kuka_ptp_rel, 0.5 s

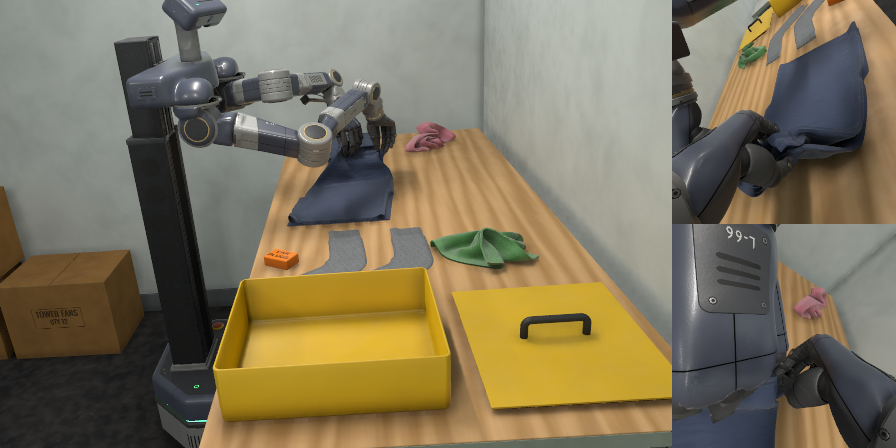R joints 0 78 -65 61 75 -69 -13, 554 129 101, 0 0 -100, 38 93 0, 0, tips 16 51 119, 21 60 126, 3 57 125, -13 51 122, -28 53 109. L joints -48 100 95 105 -67 -103 -122, 447 128 101, 0 0 -100, -40 92 0, 5, tips 16 -41 122, 21 -61 125, 4 -61 125, -13 -56 121, -28 -58 109. Torso joints 476. Base. Camera 483 -1810 639, -4 93 -38, 100 1 -8

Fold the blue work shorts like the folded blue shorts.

R: PTP_REL {A1 3.28, A2 2.42, A3 1.75, A4 2.70, A5 2.08, A6 -3.88, A7 -0.11}
L: PTP_REL {A1 -4.53, A2 -0.92, A3 -7.13, A4 -0.38, A5 0.85, A6 -4.56, A7 6.30}
L: GRIP(0.0)
SET_torso({t1 -1.1})
